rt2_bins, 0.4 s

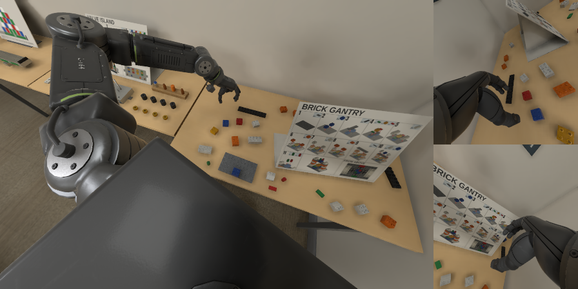R 513 -309 1125, 0 0 -100, 99 17 0, 54, tips 13 6 105, 20 72 105, 6 73 105, -9 34 55, -18 33 50. L 509 288 956, -1 0 -100, -80 61 0, 53, tips 13 -7 105, 20 -72 106, 5 -72 105, -8 -34 55, -18 -33 50. Base. Camera 105 40 1415, 38 29 -88, 61 -79 0

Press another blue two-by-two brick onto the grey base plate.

0 128 128 128 128 128 128 83 128 128 128 128 128 128 128 128 128 128 128 128 128 128 128 128 128 62 128 128 87 83 128 128 128 128 128 128 128 128 128 128 128 128 128 128 128 128 128 128
